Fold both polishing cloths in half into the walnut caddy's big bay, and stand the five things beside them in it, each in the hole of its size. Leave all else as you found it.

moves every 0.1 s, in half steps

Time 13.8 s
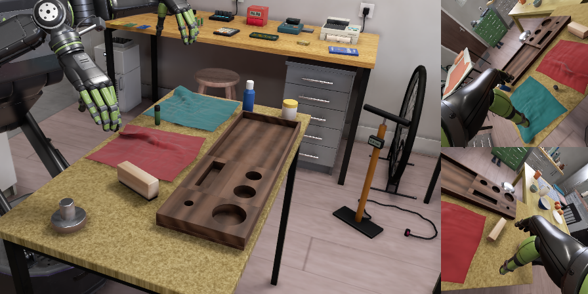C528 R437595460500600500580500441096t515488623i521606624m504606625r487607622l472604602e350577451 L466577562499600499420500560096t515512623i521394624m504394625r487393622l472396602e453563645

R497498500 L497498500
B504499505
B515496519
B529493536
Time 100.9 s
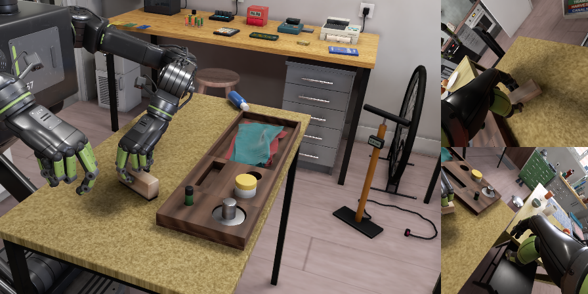C528 R443595393500600500599500483035t515522624i524572625m507572625r490540566l479539560e350568372 L458627452500600500565500576029t515475625i524431626m507430626r490460566l478461559e472591541

Lt500498500i500502500m500502500
L499502504t501494498i500501499m500501498r500500499l501500499
Lt502483494i499507497m499506496r500500497l501500497
Lt503475491i498512496m499512495
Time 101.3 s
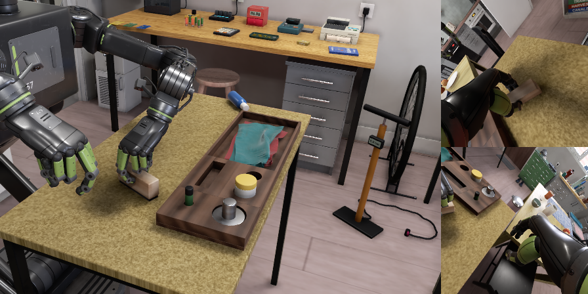C528 R443595393500600500599500483035t515522624i524572625m507572625r490540566l479539560e350568372 L458628452500600500565500576026t515472624i523431625m506431624r490460564l479461557e472592542

Lr500500497l501500497
Lt503476492i499514497m500513496r500500497
Ll500500498
Lr500500497l500500498
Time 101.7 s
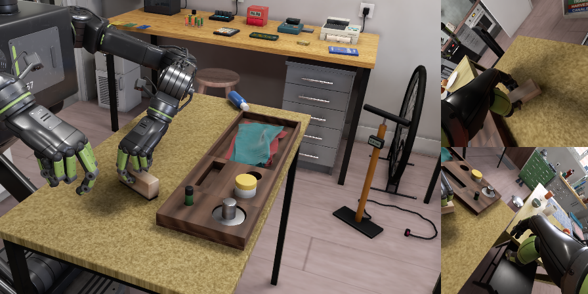C528 R443595393500600500599500483035t515522624i524572625m507572625r490540566l479539560e350568372 L458628452500600500565500576025t515472624i524432625m507432625r491460561l479461555e472592542

L500496503l500500498
L500488503t502475491i498513496r500500497l500499498
L500476503
L500456503500496500500
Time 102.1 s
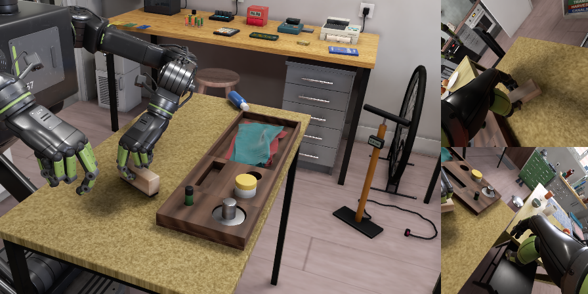C528 R443595393500600500599500483035t515522624i524572625m507572625r490540566l479539560e350568372 L458626452501600500565499576025t515472624i524432625m507432625r491460558l479460552e472591542

L501442501499494501500r499499499l500499499
L507444504500488500500
L511456506500482500500
L518472507500474500500r500499499l500499499
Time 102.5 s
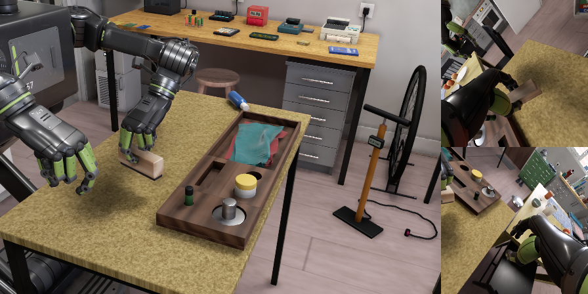C528 R443595393500600500599500483035t515522624i524572625m507572625r490540566l479539560e350568372 L461614453500600500556500583025t515472624i523432625m507432625r490459557l478459552e473586542

L523488506500468500500
L524496507500466500500
L525496509499464499500r500498499
L525496509499464499500
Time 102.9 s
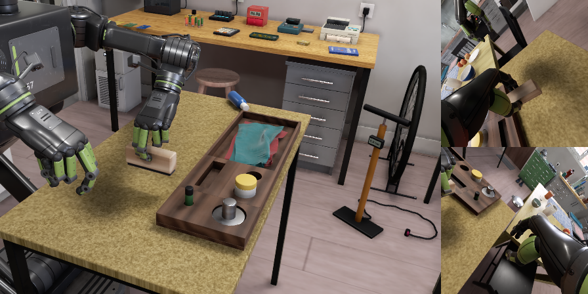C528 R443595393500600500599500483035t515522624i524572625m507572625r490540566l479539560e350568372 L466613454500600500531500595025t515472624i523432625m507432625r490457556l478458551e474585548

L525498509500464500500
L527498507500464500500e503488520
L527498507499464499500
L524496507499464499500
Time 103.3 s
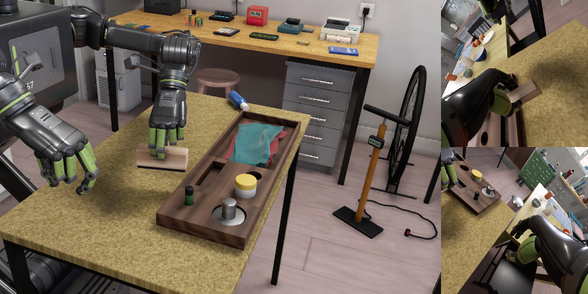C528 R443595393500600500599500483035t515522624i524572625m507572625r490540566l479539560e350568372 L472614455500600500504500600025t515472624i523432625m507432625r490457556l478458551e475583552

L525496509500464500500
L525498509500464500500
L525498509499464499500
L525496509499464499500
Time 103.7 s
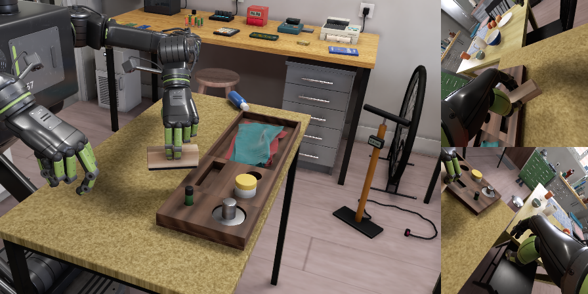C528 R443595393500600500599500483035t515522624i524572625m507572625r490540566l479539560e350568372 L478614456500600500477500597025t515472624i523432625m507432625r490457556l478458551e475582554

L525496509500464500500
L525498509500464500500
L524498507499464499500
L525498509500464500500
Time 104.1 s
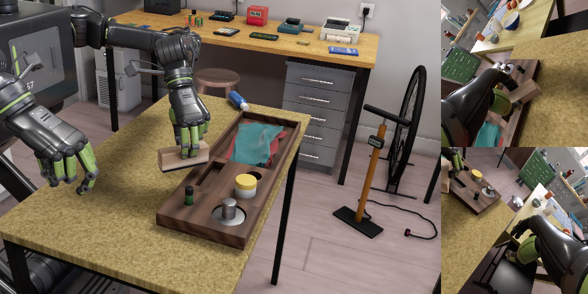C528 R443595393500600500599500483035t515522624i524572625m507572625r490540566l479539560e350568372 L484614458500600500451500587025t515472624i523432625m507432625r490457556l478458551e475581555

L525496509500464500500
L525496509501464499500e501488490
L525496509501464499500e501486487
L527496507499464499500
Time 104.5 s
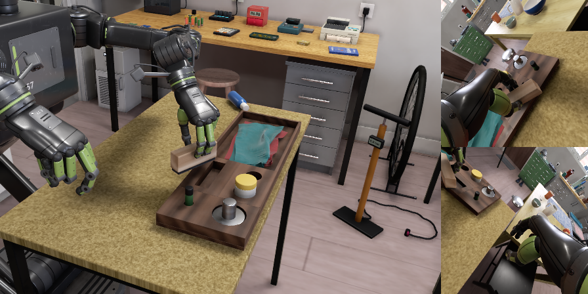C528 R443595393500600500599500483035t515522624i524572625m507572625r490540566l479539560e350568372 L490613459500600500429500570025t515472624i523432625m507432625r490457556l478458551e475579553

L525498506499464499500
L525498509500464500500
L525496509500464500500
L523496509500466500500
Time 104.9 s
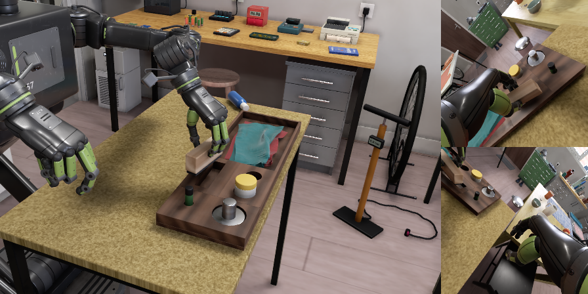C528 R443595393500600500599500483035t515522624i524572625m507572625r490540566l479539560e350568372 L496614460500600500412500548025t515472624i523432625m507432625r490457556l478458551e475578549

L518498507500470500500
L517502506499478499500
L510508504499486499500
L504514504501492499500
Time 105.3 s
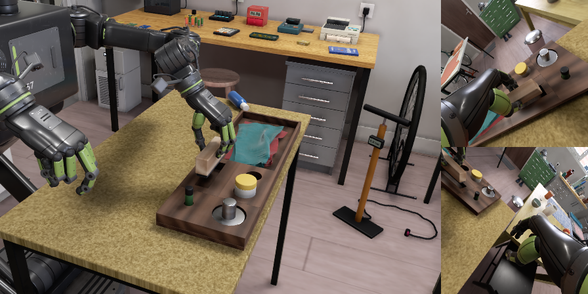C528 R443595393500600500599500483035t515522624i524572625m507572625r490540566l479539560e350568372 L500615461500600500406500534025t515472624i523432625m507432625r490457556l478458551e475579547

L500516503
L500510503500498500500
hold
hold
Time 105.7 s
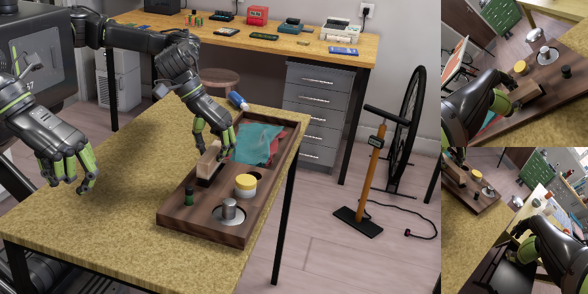C528 R443595393500600500599500483035t515522624i524572625m507572625r490540566l479539560e350568372 L500617461500600500406500533025t515472624i523432625m507432625r490457556l478458551e475580546

L497502500
L497508497499502499500
L497514497
L497518500e500502500
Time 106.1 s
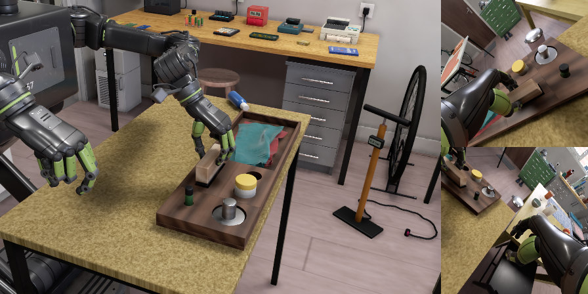C528 R443595393500600500599500483035t515522624i524572625m507572625r490540566l479539560e350568372 L499620460501600500406501534025t515472624i523432625m507432625r490457556l478458551e475581546

L499522501
L500524503
L500520503
L500514503t503481494i499510497m499509497
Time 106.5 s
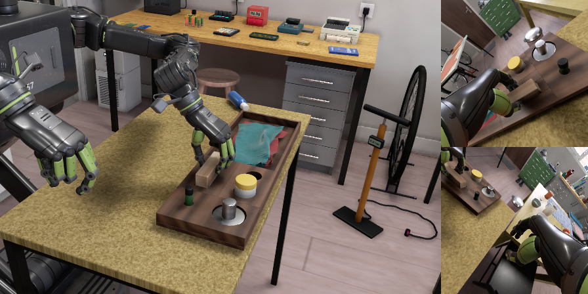C528 R443595393500600500599500483035t515522624i524572625m507572625r490540566l479539560e350568372 L500625460501600500406501534025t515472624i523432625m507432625r490457556l478458551e474583546

L499506501t501493498i500504499m500503499
Lt500501500i500499500m500499500
Lt500503500i500497500m500497500
Lt500505500i500495500m500495500
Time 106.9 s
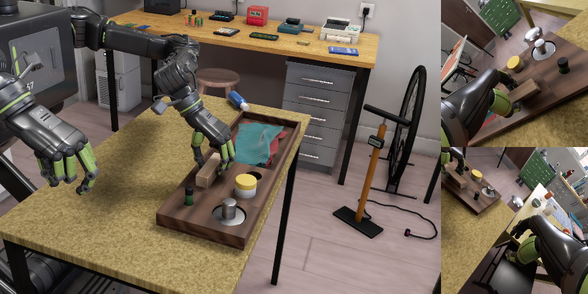C528 R443595393500600500599500483035t515522624i524572625m507572625r490540566l479539560e350568372 L499626460501600500406501534030t515475624i524430625m507429625r490457556l478458551e474584546

Lt500507500i500494500m500494500r500502504l500501504
L500498503i500497500m500497500l500501503
Lt500503500r500502506l501502506
Ll500501503
